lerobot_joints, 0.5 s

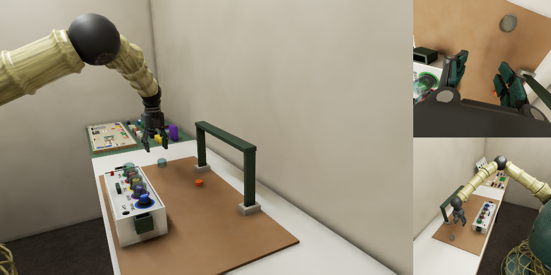R joints 115 16 56 91 -64 -66 -24, 774 33 156, -1 -1 -100, 100 -7 -1, 66. Torso joints 654. Base. Camera 435 -1068 538, 45 84 -30, 87 -48 -5
{"j1.pos": 114.6, "j2.pos": 16.4, "j3.pos": 55.9, "j4.pos": 91.3, "j5.pos": -64.0, "j6.pos": -66.0, "j7.pos": -24.2, "grip.pos": 59, "t1.pos": 654.0, "forward.pos": 0.0, "left.pos": 0.0, "turn_left.pos": 0.0}

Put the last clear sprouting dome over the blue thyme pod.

{"j1.pos": 108.5, "j2.pos": 6.0, "j3.pos": 57.7, "j4.pos": 76.4, "j5.pos": -62.8, "j6.pos": -67.4, "j7.pos": -26.5, "grip.pos": 59, "t1.pos": 653.5, "forward.pos": 0.1, "left.pos": 0.0, "turn_left.pos": 0.0}
